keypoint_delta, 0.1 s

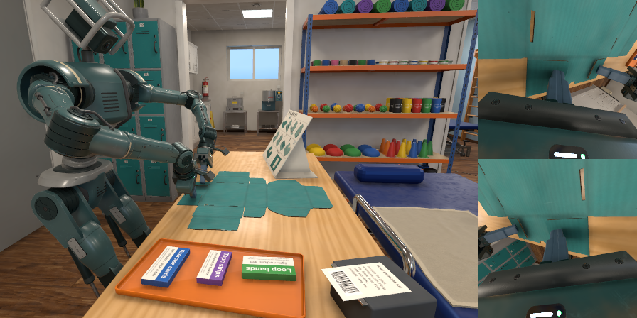R -163 361 915, 6 82 57, -8 57 -82, 0. L -147 361 1064, -6 82 -57, -9 -58 -81, 0. Base. Camera 386, 0 25 97, 100 1 0

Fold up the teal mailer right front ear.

R500498501501498504500503496 L499497499501501500501501500 B500500500
